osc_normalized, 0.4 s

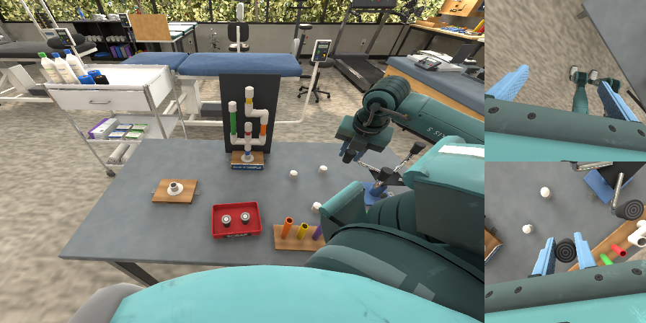R 244 -535 229, 11 -27 -96, -93 -36 0, 29. L 426 336 320, 0 0 -100, 0 -100 0, 110. Base. Head -34 44. Camera 97 -46 581, 59 -41 -69, -57 -82 0

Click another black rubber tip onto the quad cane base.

[-0.410, -0.402, 0.143, -0.005, 0.000, 0.005, 0.49, 0.000, 0.000, 0.000, 0.000, 0.000, 0.000, -1.00, 0.000, 0.000, 0.000, 0.000, 0.000]
